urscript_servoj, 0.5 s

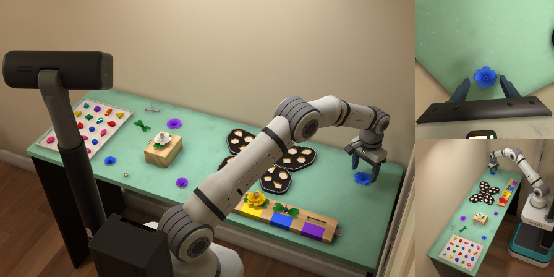R joints 29 58 66 0 57 1, 661 -335 37, -1 0 -100, 49 87 -1, 68. Torso joints 462. Base. Camera -612 -449 1267, 66 36 -66, 44 -90 -5
servoj([0.5059, 1.0084, 1.1461, -0.0087, 0.9901, 0.0108])
rq_move(96)
set_torso([0.462])
set_base([0.000, 0.000, 0.0000])

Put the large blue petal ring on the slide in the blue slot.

servoj([0.5032, 1.0273, 1.1416, -0.0090, 0.9732, 0.0151])
